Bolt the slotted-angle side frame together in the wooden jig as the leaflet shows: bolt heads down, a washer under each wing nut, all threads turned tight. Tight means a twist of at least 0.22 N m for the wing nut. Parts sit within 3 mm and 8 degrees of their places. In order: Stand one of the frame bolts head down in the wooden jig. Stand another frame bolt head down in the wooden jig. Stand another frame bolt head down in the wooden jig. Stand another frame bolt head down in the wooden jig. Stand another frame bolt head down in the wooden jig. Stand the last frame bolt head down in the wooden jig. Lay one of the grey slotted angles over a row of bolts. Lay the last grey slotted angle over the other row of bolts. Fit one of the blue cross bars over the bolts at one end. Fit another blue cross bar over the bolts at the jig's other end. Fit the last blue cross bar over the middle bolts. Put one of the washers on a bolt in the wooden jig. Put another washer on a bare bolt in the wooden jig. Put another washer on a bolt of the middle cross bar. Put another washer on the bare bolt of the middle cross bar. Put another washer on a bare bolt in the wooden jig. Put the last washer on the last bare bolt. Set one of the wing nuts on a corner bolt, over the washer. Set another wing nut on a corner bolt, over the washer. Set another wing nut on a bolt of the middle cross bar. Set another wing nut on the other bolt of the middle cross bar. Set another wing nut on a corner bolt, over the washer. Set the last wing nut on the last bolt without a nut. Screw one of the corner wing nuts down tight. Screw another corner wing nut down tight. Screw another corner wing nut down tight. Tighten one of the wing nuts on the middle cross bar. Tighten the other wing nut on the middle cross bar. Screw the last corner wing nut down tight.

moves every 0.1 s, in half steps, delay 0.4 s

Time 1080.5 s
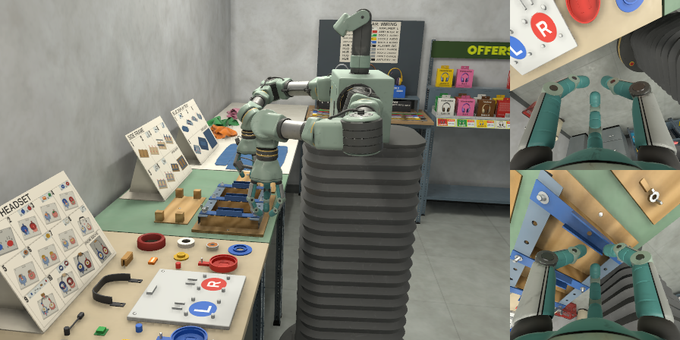C516 R491648739500600500599500510030t500477647i520511647m480512647e519570801 L503627584500600500507500600021t500519646i516491647m484491647e556561538

R494556604501420501500
R496542578501438501500
R499528551501458501500
R500512527
R502504510500492500500
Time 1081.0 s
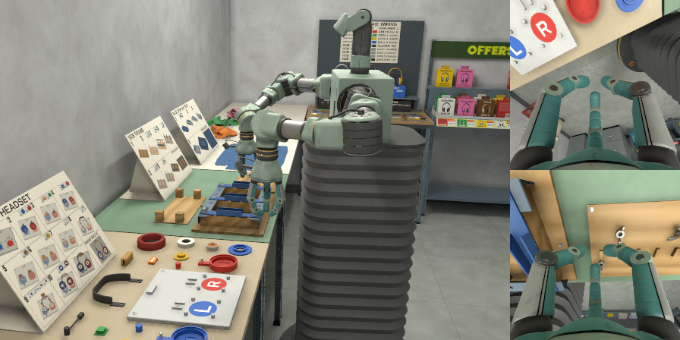C516 R489658769501600500561500579030t500477647i520511647m480512647e534568813 L503626584500600500507500600021t500519646i516491647m484491647e556561538

hold
hold
hold
hold
hold
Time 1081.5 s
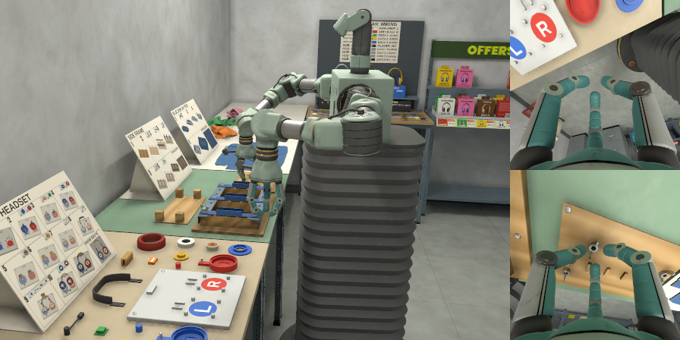C516 R488664781500600500534500594030t500477647i520511647m480512647e538569815 L503626584500600500507500600021t500519646i516491647m484491647e556561538

hold
R503498497
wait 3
R500506500500490500500
R501516499500482500500
R501530499500484500500
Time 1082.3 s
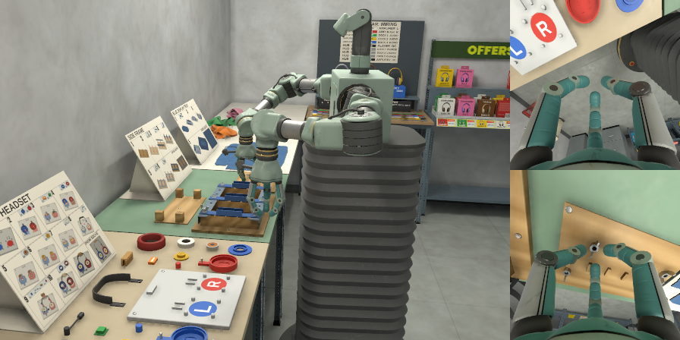C516 R488665780500600500534500594030t500477647i520511647m480512647e538569815 L503627584500600500507500600021t500519646i516491647m484491647e556561538

R503534500t500504500i496498500m504497500
R501526501t500505500m505497500
Rt500505500i496498500m505497500
Rt500505500i495497500m505497499
Rt500505500m505497500
Rt500505500i495497500m505497500
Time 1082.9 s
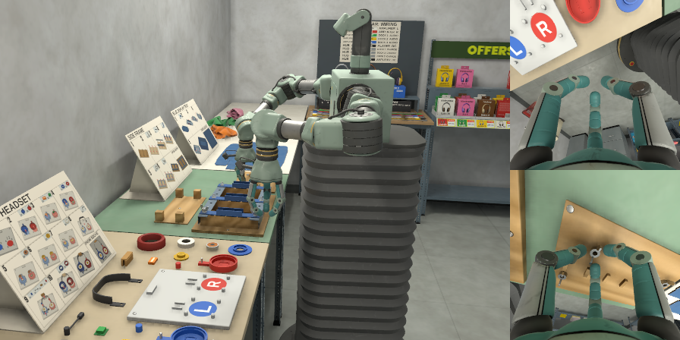C516 R488669780500600500526500597029t500478647i519511647m481511647e536572814 L503627584500600500507500600021t500519646i516491647m484491647e556561538

Rt500500499i495497500m500499500
Rt500499499i495496499m500500499
Ri494496499
Ri496497499
R504500498t500504499i496498498m506496498
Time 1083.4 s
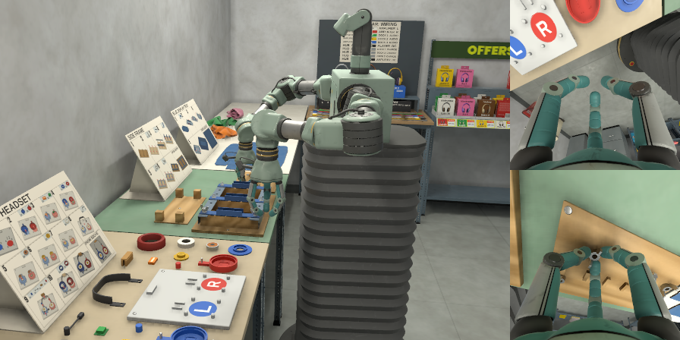C516 R488670780500600500526500597016t500484647i514508647m487508647e536572814 L503627584500600500507500600021t500519646i516491647m484491647e556561538

Rm507496497
hold
Rm505496497
R503496500m504496498
R503480500
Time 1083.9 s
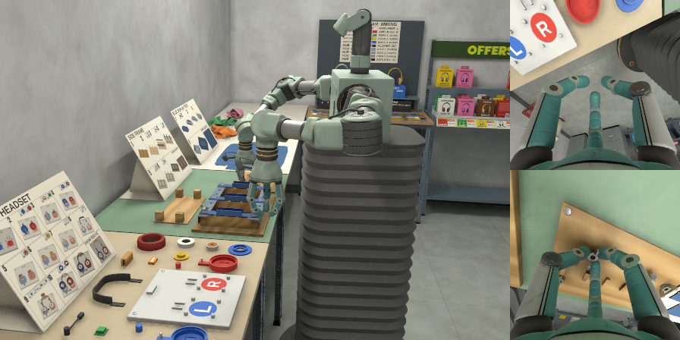C516 R487671781500600500526500597014t500483647i510506647m486508647e536572814 L503627584500600500507500600021t500519646i516491647m484491647e556561538

R503458497499498501500
R497434486499490501500
R490422469500480500500
R478428441500464500500
R467440415500450500500
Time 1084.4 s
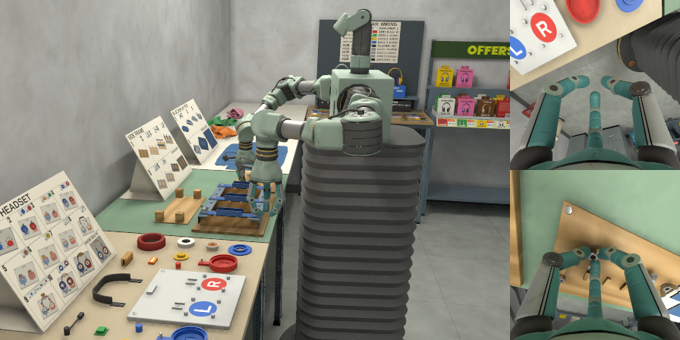C516 R488670780500600500526500597013t500484647i510506647m487507647e536572814 L503627584500600500507500600021t500519646i516491647m484491647e556561538

R457448393500436500500
R453452380501426499500
R449460372500422500500
R451470368500420500500
R449482366500418500500
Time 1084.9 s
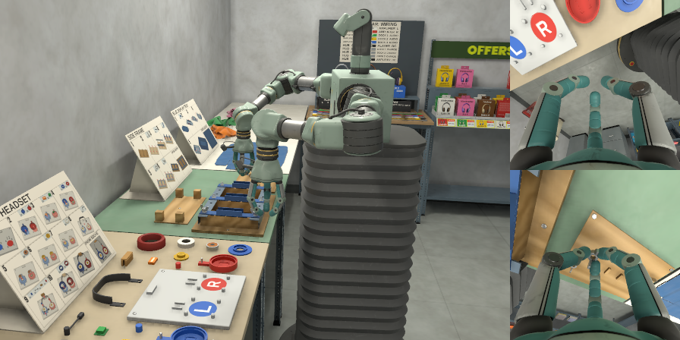C516 R484656771499600500507500600013t500484647i510506647m487507647e532565812 L503626584500600500507500600021t500519646i516491647m484491647e556561538

R449492366500416500500t500504498i497500499m504495498
R449498366499416501500
R449502366497418500500
R452506375499424501500
R459512388499432501500
